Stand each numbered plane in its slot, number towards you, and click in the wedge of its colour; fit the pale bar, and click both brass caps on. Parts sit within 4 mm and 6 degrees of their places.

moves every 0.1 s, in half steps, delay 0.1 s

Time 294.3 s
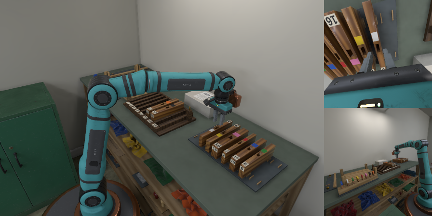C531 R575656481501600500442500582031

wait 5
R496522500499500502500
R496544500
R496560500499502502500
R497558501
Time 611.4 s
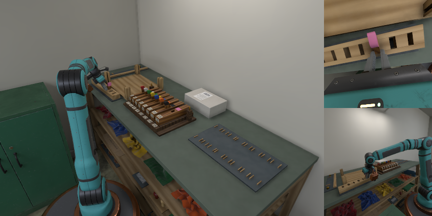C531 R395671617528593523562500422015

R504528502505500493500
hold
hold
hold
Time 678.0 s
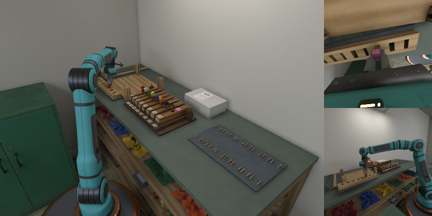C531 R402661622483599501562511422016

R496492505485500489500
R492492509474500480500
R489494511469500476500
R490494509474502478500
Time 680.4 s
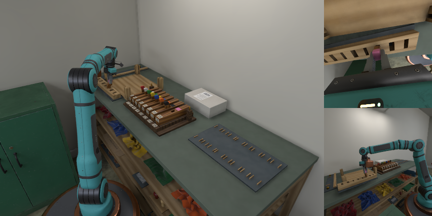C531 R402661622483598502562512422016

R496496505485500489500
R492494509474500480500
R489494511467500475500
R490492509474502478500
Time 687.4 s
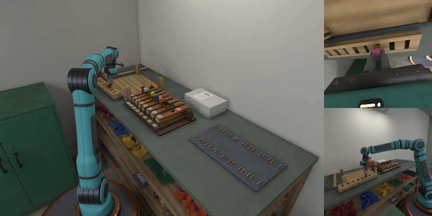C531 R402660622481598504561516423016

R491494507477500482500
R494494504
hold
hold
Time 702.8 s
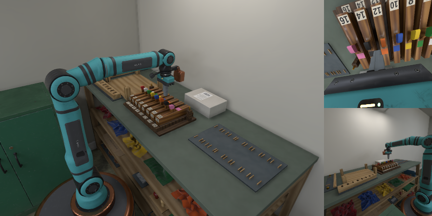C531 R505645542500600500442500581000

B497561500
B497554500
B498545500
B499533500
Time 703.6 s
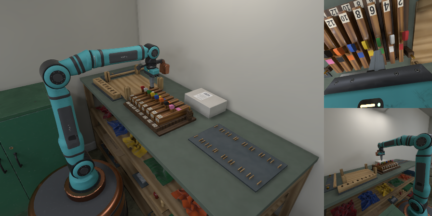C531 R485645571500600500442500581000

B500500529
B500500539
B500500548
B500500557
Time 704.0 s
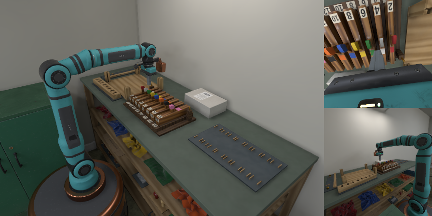C531 R479645580500600500436500577000

B500500565
B500500571
B500500576
B500500580
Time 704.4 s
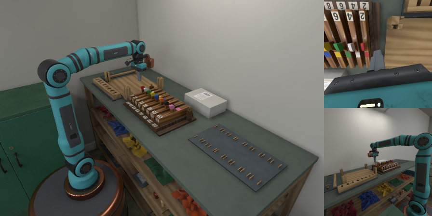C531 R459645600500600500423500564000

B500500584
B500500585
B500500585
B500500583
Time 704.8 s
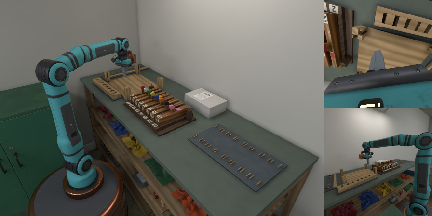C531 R429645619500600500410500544000

B500500581
B500500577
B500500572
B500500565
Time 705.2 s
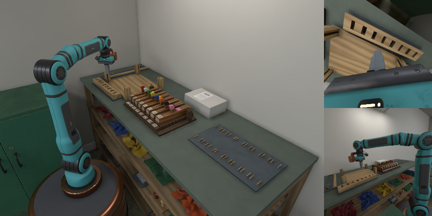C531 R395645631500600500402500522000

B500500557
B500500549
B500500540
B500500530
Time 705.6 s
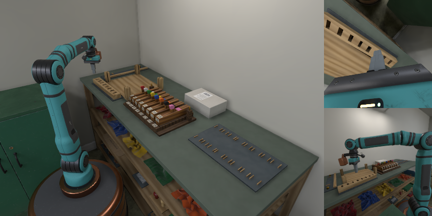C531 R370645635500600500400500505000

B500500519
hold
hold
hold
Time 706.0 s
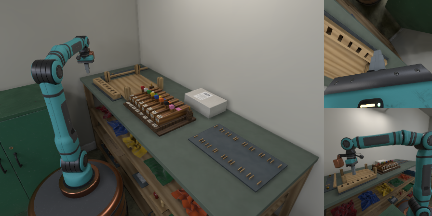C531 R360645635500600500400500499000

R506488507500502500500 B500500500
R514480519500506500500
R530480547500516500500
R546488576500524500538
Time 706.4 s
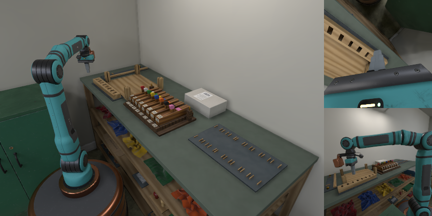C531 R361644637500600500400500500000

R559500597500530500500
R566510606500532500500
R567516609500534500500
R567520609501534498500
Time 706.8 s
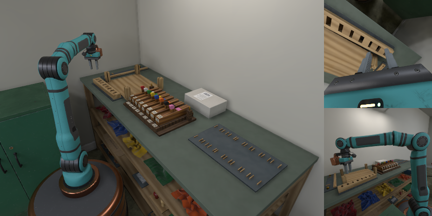C531 R370643652500600500401500517038

R567522609501534498500
R567524607501532498500
R566526606500532500500
R566528606500532500500
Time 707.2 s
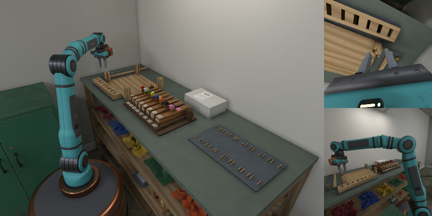C531 R382647672500600500407500537038

R565530608500534500500
R566530606501534498500
R566532606501532498500
R564532605503532499500
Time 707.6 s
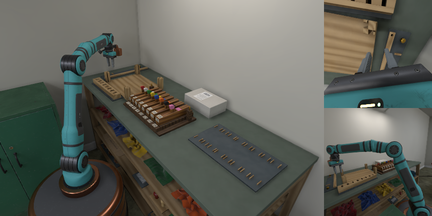C531 R392652689500600499415500553038

R566534606502532501500
R564538605500532500500
R560542599500530500500
R555544591501528498500
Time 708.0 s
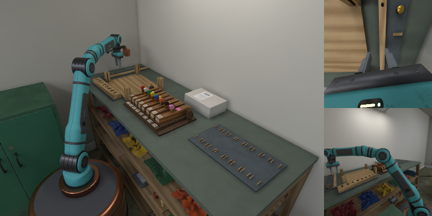C531 R405659710499600500429500571038

R541540567501522498500
R525534543501514498500
R511520520
hold
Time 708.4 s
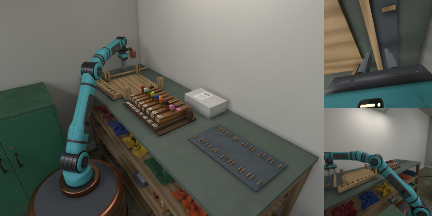C531 R414667724500600499440501580038

hold
hold
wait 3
R494496498
hold
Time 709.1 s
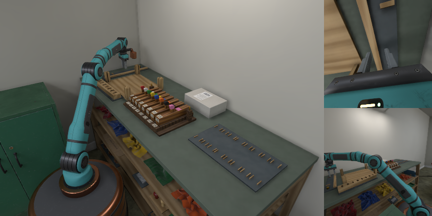C531 R414668725500600500441500580038

hold
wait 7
R503502497500502500500
R509508495
R518518494502502501500
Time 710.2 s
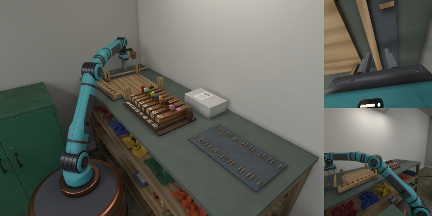C531 R414668725500600500441500581038

R522524494502502501500
R522532494502504501500
R518538494
R510538496
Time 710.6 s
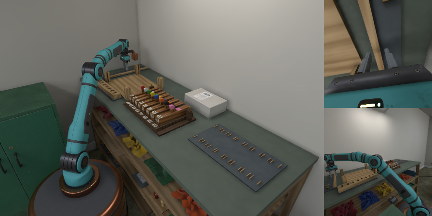C531 R418673724500600500442499581038

R503532497
R498524499
R496518498
hold
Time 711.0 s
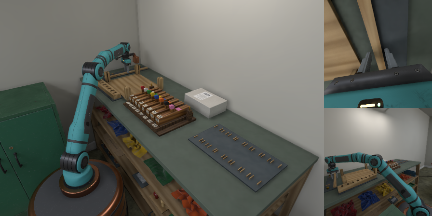C531 R419679724500600500443499582038

hold
hold
R498496499500500500462
hold
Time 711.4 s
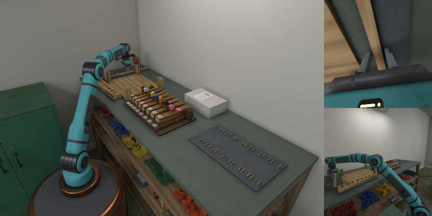C531 R419681724500600501443499582038

hold
R499498497
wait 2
R499480497
R499458497
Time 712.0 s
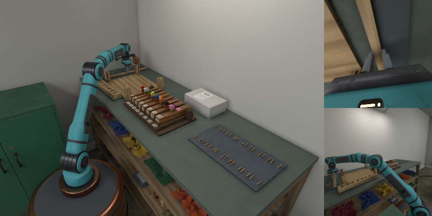C531 R419681724500600500443499582023

R498418499
R499388497
R502368490500498500500
R509364478500494500500
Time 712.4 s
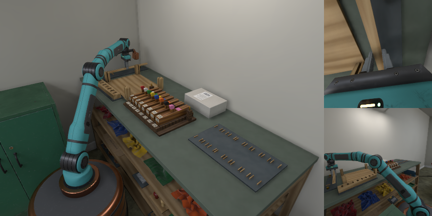C531 R419667724500600501443499582023

R523374456500488500500
R537388433500482500500
R552410409500476500500
R560430395500470500500
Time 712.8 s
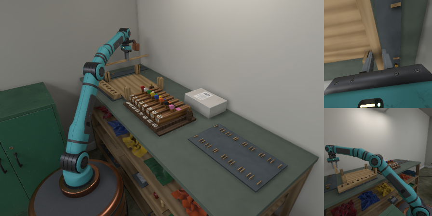C531 R424646716499600500436499577023

R564450386500468500500
R567464383500468500500
R568474381501468498500
R568482381499466497500
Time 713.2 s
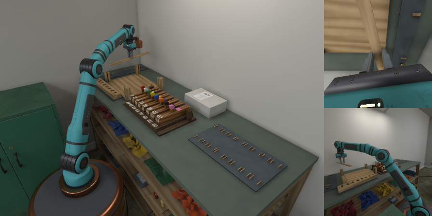C531 R434638699499600500424499565023

R569488379499466497500
R569492379498466499500
R570494377500466500500
R570496377500466500500
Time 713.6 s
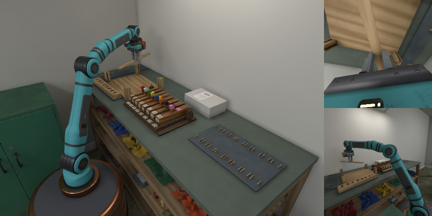C531 R448636676499600500411499545023

R569498379500466500500
R569498379501466498500
R569500379501466498500
R570498377501466498500
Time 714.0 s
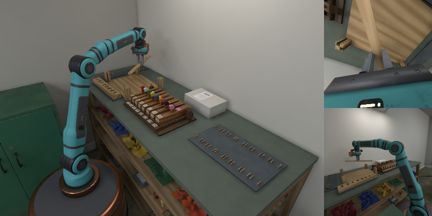C531 R461636654499600500403499525023

R569498379498466499500
R571498380498466499500
R569498379498466499500
R569498379498466499500
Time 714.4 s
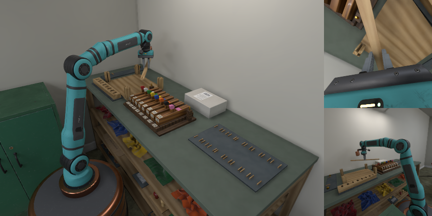C531 R474637633499600500400499504023

R569498379500466500500
R569500379500468500500
R570500377501468498500
R570500377499466497500
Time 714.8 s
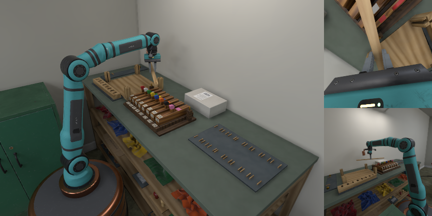C531 R486637612499600500401499483023

R569502379499466497500
R571506380498466499500
R569508379498466499500
R569510379498466499500
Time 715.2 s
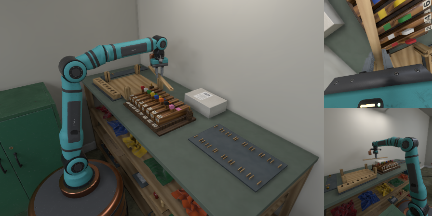C531 R499638591500600500407500463023

R567518383500468500500
R563526392500470500500
R548532418500478500500
R529530447498486499500
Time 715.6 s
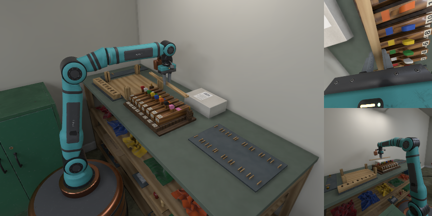C531 R511642571499600501416500445023

R510518476
R502508490
hold
hold
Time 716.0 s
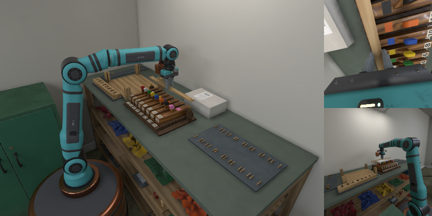C531 R514646566500600500419499442023

R498496499
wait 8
R497506497
R495520496501500498500
R493538495
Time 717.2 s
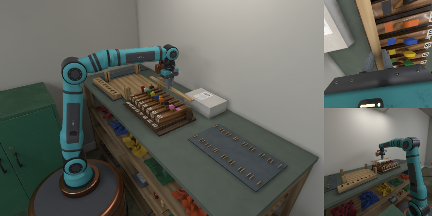C531 R514646567500600500419499442023

R493548495
R494550498
R496544498
R498536499
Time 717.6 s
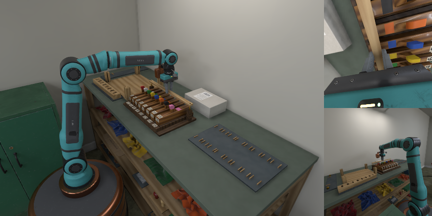C531 R513654566500600500419500442023

R499530497
R499522497
R499512497
R496506498
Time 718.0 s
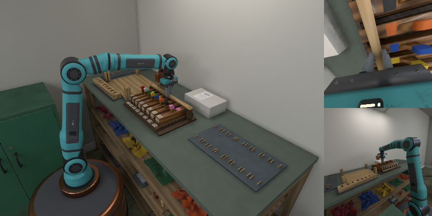C531 R513661566500600500419500442023

hold
hold
hold
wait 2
R499498497500500500510
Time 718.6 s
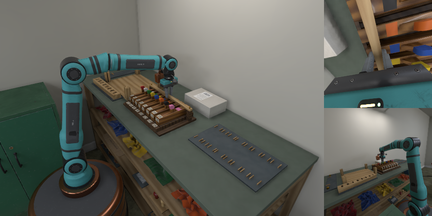C531 R513662566500600500419500442023

R499498497500500500508
hold
R498496499
R498486499
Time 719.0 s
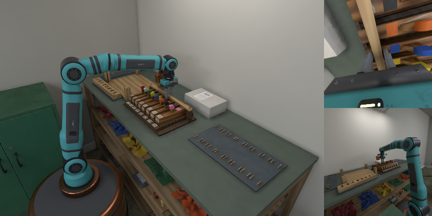C531 R513662566500600500419500442031

R498470499
R489444506
R476418520501504498500
R453410543501510498500
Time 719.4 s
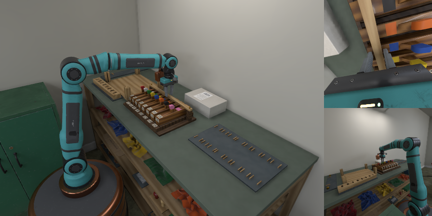C531 R513658566500600500418500442031

R431422564500514500500
R413446582500518500505
R404464592500520500500
R401478595502522501500
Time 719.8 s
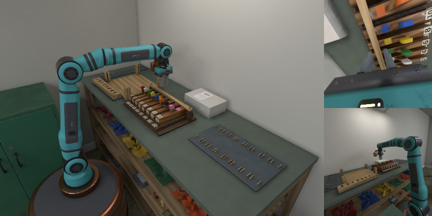C531 R503644576500600500414500448036

R400488597502522501500
R398494596502520501500
R398500596502520501500
R398504596502520501500
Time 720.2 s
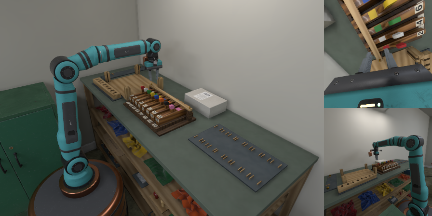C531 R485642594501600500408501460036

R400508597502522501500
R400508597500522500500
R400510597502522501500
R400510597502520501500
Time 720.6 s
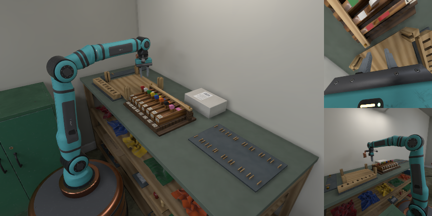C531 R468643611501600500404501472036

R400510597502520501500
R399510598501520503500
R399510598501522503500
R400510597502522501500
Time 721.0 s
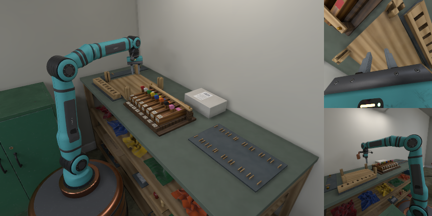C531 R451645628501600500401501485036

R398510596502522501500
R398512596502520501500
R399512598500520500500
R400510597500522500500
